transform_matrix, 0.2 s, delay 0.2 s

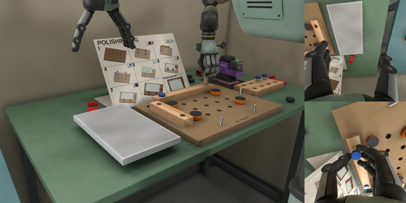R 592 -201 112, -2 0 -100, -100 2 2, 22, tips 0 -18 145, 23 11 145, 0 22 147, -23 11 145. L 380 332 300, -1 0 -100, 0 100 0, 126, tips 0 76 145, 23 -74 147, 0 -74 147, -23 -74 147. Base. Camera -309 541 405, 83 -43 -36, -46 -89 0
right matrix: -0.015 -1.000 -0.022 0.592 -1.000 0.015 -0.001 -0.201 0.001 0.022 -1.000 0.112; gripper: 0.022; thumb: 0.000 -0.018 0.145; index: 0.023 0.011 0.145; middle: 0.000 0.022 0.147; ring: -0.023 0.011 0.145
left matrix: -1.000 -0.004 -0.007 0.380 -0.004 1.000 0.002 0.332 0.007 0.002 -1.000 0.300; gripper: 0.126; thumb: 0.000 0.076 0.145; index: 0.023 -0.074 0.147; middle: 0.000 -0.074 0.147; ring: -0.023 -0.074 0.147
base: 0.000 0.000 0.000

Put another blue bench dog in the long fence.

right matrix: -0.016 -1.000 -0.021 0.592 -1.000 0.016 -0.002 -0.200 0.002 0.021 -1.000 0.104; gripper: 0.008; thumb: 0.000 -0.010 0.142; middle: 0.000 0.008 0.142
